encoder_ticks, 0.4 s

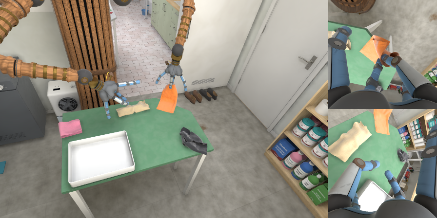R joints 32 76 -118 114 57 -27 85, 524 149 1062, 7 71 -70, 98 9 19, 28, tips 0 -24 179, 144 0 160, 0 24 179, -146 0 158. L joints 94 100 -142 123 65 -32 1, 350 538 978, 13 -10 -99, -81 57 -16, 0, tips 0 10 182, 115 0 177, 0 -8 183, -116 0 177. Torso joints 556. Base. Camera 1378 15 1860, -64 30 -70, 34 94 9
2416,2912,710,3350,2691,1742,3019,28,0,-24,179,144,0,160,0,24,179,-146,0,158,3113,3186,429,3452,2787,1682,2058,0,0,10,182,115,0,177,0,-8,183,-116,0,177,556,0,0,2048

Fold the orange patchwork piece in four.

2416,2914,712,3352,2692,1741,3020,28,0,-24,179,147,0,156,0,24,179,-146,0,158,3037,3160,466,3450,2784,1544,2141,0,0,-12,169,116,0,176,0,23,164,-115,0,177,554,0,0,2048
